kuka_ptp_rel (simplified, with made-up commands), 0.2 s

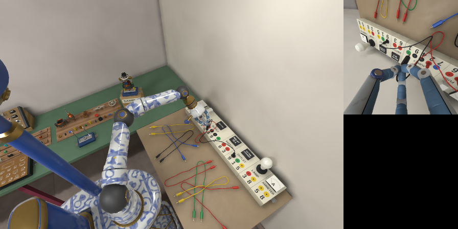R joints -67 74 -81 74 -136 -64 106, 633 176 222, 35 -45 -82, 31 88 -36, 0, tips 0 -6 146, 8 4 146, -5 7 147. Torso joints 587. Base. Camera 233 -305 1052, 24 60 -76, 88 -47 -10

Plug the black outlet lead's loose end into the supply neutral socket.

PTP_REL {A1 4.58, A2 6.28, A3 -1.90, A4 -9.42, A5 0.46, A6 -0.11, A7 9.99}
